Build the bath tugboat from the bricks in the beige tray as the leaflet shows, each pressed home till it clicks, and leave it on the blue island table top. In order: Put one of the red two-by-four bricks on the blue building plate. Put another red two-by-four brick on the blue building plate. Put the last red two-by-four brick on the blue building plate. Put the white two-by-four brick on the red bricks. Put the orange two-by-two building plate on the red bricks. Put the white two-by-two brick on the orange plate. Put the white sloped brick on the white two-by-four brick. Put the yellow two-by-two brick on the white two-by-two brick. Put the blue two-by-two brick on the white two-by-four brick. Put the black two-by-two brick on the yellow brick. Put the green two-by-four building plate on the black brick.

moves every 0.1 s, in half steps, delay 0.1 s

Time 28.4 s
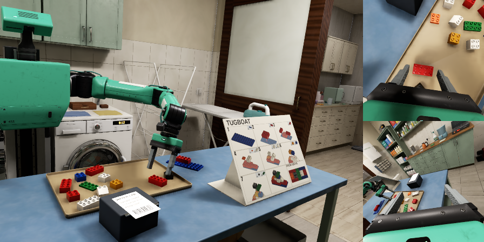C511 R364550424589527463455533417110e226561439 L484594484480593469416500554074e477538592

hold
L498508502
L498520502500500498500
L498530502
L498532502
L498528502
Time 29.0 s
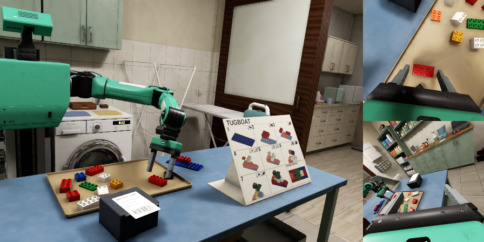C511 R364550424589527463455533417110e226561439 L484598484481593469416501554074e477539592

L498518502
L498508502
hold
hold
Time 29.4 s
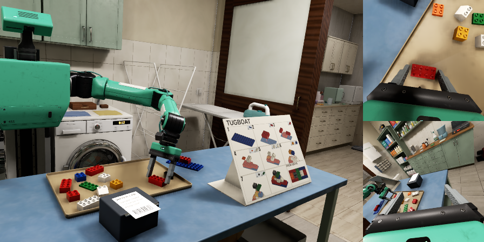C511 R364550424589527463455533417110e226561439 L484603484481593469416500554074e477541592

L498498502500500500460
L498498502500500500460
L500498502500500500460
L500498502500500500490
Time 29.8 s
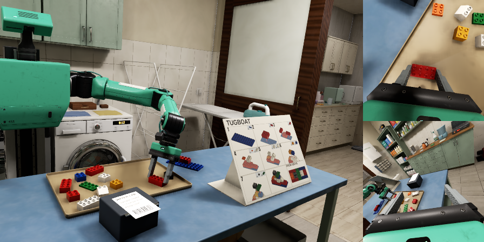C511 R364550424589527463455533417110e226561439 L484603484481593469416500554063e477541592

L498492500500500500490
L498482500500500500490
L501462508
L505442518500498500500
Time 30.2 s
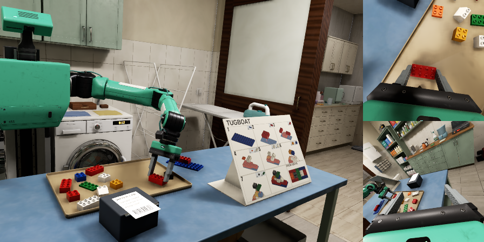C511 R364550424589527463455533417110e226561439 L484600484481593470416500554062e477540592

L515442541500496500500
L527466570500494500500
L534488592500494500500
L536496598500494500500
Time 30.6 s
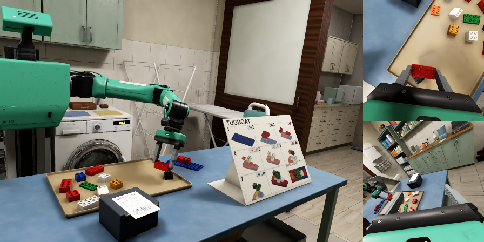C511 R364550424589527463455533417110e226561439 L488591495482593469414501551062e477537601

L536496596500492500500e487486581
L536496596500492502500
L534496596500494502500
L534498596500494500500
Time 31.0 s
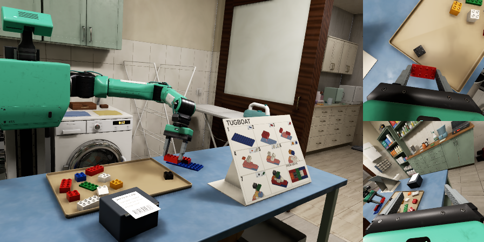C511 R364550424589527463455533417110e226561439 L496591516483593467411500547062e474534619

L534500592500494500500
L531506582500494500500
L522514559502494500500
L510520527
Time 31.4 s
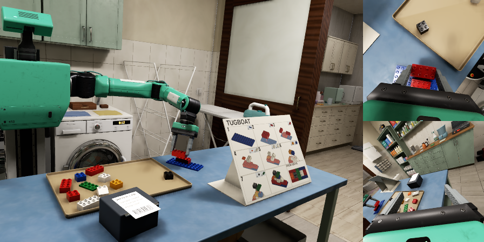C511 R364549425589527463455533417110e226561439 L504592534485593466409500542062e469533634

L501518508
hold
hold
hold
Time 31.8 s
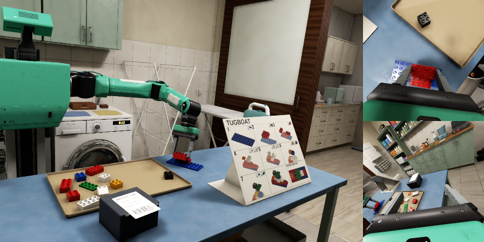C511 R364550424589527463455533417110e226561439 L504595536485593467409500542062e468534636

L498498500
hold
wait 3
L496502502498506500500
L496508504498510502500
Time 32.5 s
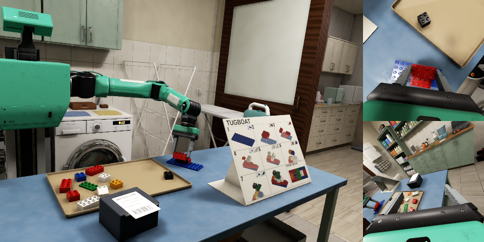C511 R364550425589527463455533417110e226561439 L504595536485593467409500542062e468534636

L498514504
L498518502
L498516502
L498512504
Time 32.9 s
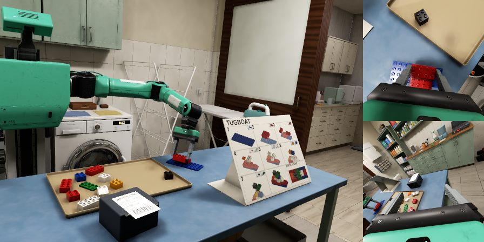C511 R364550425589527463455533417110e226561439 L504598537482593467411499546062e469534635

L498506502
L500504502
L498504500
L498506500
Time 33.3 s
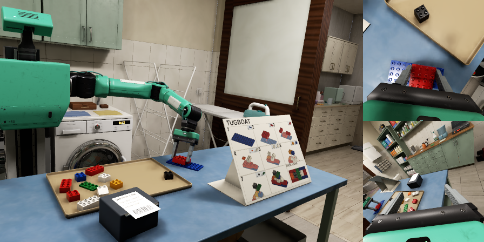C511 R364550425589527463455533417110e226561439 L505601537483593467411499545062e469535635

L498508500
L498512500
L498514500
hold
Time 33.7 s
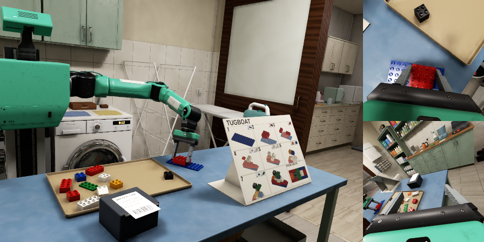C511 R363549425589526463455533417110e226561439 L505601537483593467411500545062e469535635

hold
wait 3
L498518500
L498524500
L498524500504500500500
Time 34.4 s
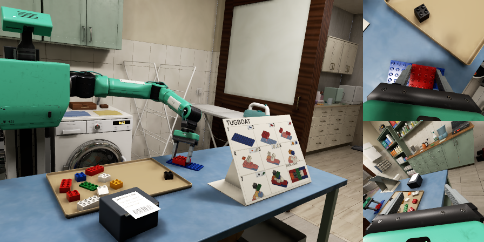C511 R363550425589526463455533417110e226562439 L504602537483593467411500545062e469535635

L498518500
L498518500500500500500
L498516500494500502500
hold
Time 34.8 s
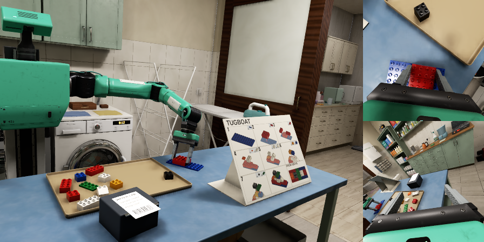C511 R363550424589526463455533417110e226562439 L504602537483592466411500545063e469535635

hold
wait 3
L498506500
L498500500500500500511
L496498500
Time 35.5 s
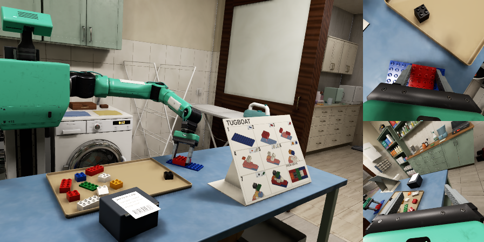C511 R364550424589527463455533417110e226562439 L504602537482592464411500545064e468535636

hold
hold
L498494502
L500484500
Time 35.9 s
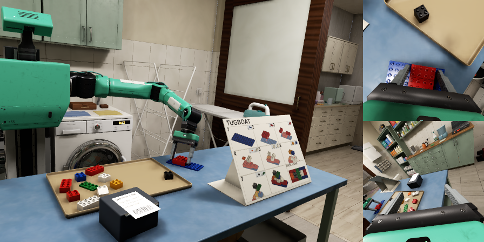C511 R364549425589527463455533417110e226561439 L504602537482592464411500545073e468535636

L498468500
L490444497500496500500
L477428491502490500500
L450446475502474500500
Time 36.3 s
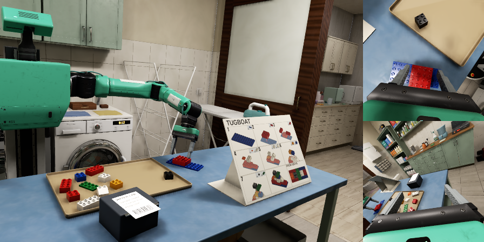C511 R364550424589527463455533417110e226561439 L503594536482592464410500543073e468534637

L421476459502458500500
L407492452502452498500
L407498452502450498500e507494492
L407500454502450500500
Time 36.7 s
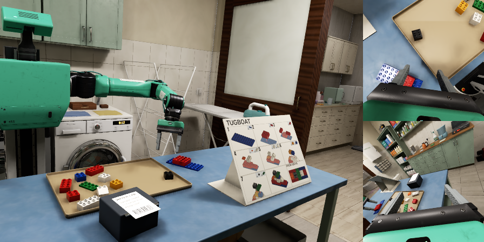C511 R364550425589527463455533417110e226561439 L487589528495593463401500514073e467533639

L405498454500450500500
L405502454500450502500
L405500454502448502500
L405500454502448502500
